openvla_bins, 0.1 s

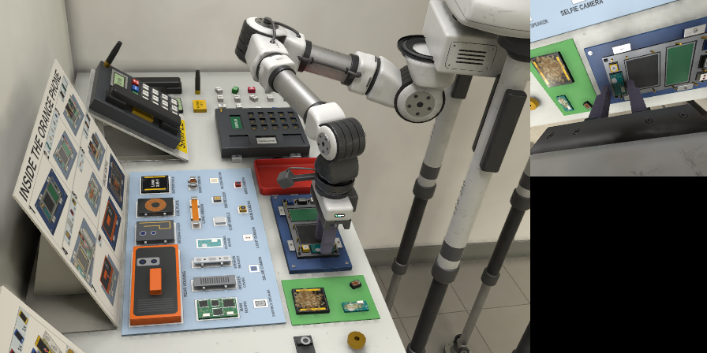R 110 119 1101, -7 81 58, -16 -59 79, 30. Base. Camera 777, 7 -81 -58

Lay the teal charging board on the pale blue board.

128 129 129 128 128 128 70 128 128 128
